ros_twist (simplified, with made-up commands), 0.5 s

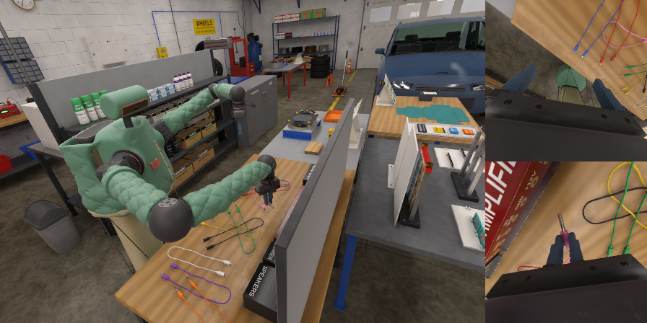R 740 -180 90, 0 1 -100, -87 -50 0, 12. L 597 235 308, 0 0 -100, 0 -100 0, 110. Base. Camera 755 -1054 814, -12 86 -49, 99 8 -10

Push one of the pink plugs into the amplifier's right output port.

right_twist: {linear: {x: -0.062, y: -0.244, z: -0.030}, angular: {x: 0.00, y: 0.00, z: 0.98}}
right_gripper: {position: 0.000}
left_twist: {linear: {x: 0.000, y: -0.002, z: 0.000}, angular: {x: 0.00, y: 0.00, z: 0.00}}
left_gripper: {position: 0.110}
cmd_vel: {linear: {x: 0.000, y: 0.000}, angular: {z: 0.000}}
